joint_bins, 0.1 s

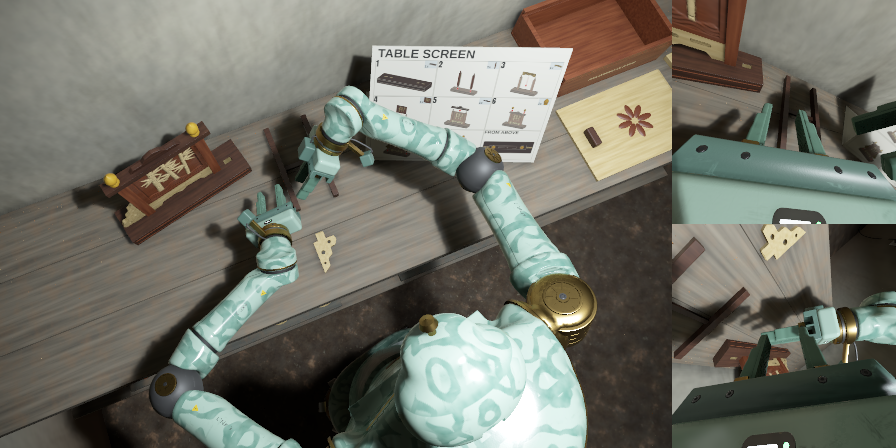R joints 77 22 -52 77 -121 105 140, 565 -44 179, -7 62 -78, -80 43 42, 40. L joints 81 29 -92 104 29 -63 -68, 610 17 116, 80 -37 -47, -27 -92 28, 34. Torso joints 287. Base. Camera 223 107 1212, 22 -15 -96, -58 -81 0

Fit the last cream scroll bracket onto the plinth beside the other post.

128 128 128 128 128 128 128 92 125 121 131 134 145 104 133 79 127 128 128 128
